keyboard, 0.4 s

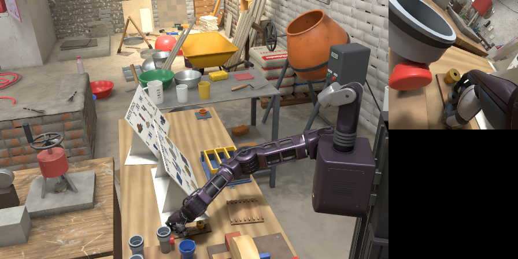R -125 1025 1049, 0 100 0, -78 0 63, 21, tips 14 16 90, 14 62 91, 6 36 63, -8 34 56, -18 33 50. Base. Camera 1031, -3 48 88, 100 6 0

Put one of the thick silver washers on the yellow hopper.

> x9 thumb 0 5 0 index 0 -7 0
